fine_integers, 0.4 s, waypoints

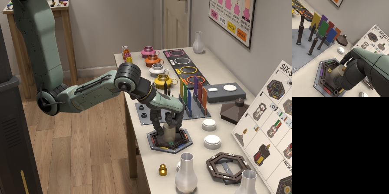R 315 -356 893, 3 -5 -100, 90 -43 5, 21, tips 21 29 148, 25 85 150, 8 54 75, -14 52 67. Base. Camera -398 -1051 1556, 58 66 -47, 74 -67 -3
31528,-35580,89310,26083,16418,-17,2103,2112,2936,14774,2493,8501,15027,793,5397,7534,-1354,5208,6734,0,0,0

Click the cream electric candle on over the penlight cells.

31396,-35900,89160,26121,16361,-37,2612,2000,2324,14771,2436,8945,15024,794,5345,7738,-1353,5107,6887,-9,0,-5
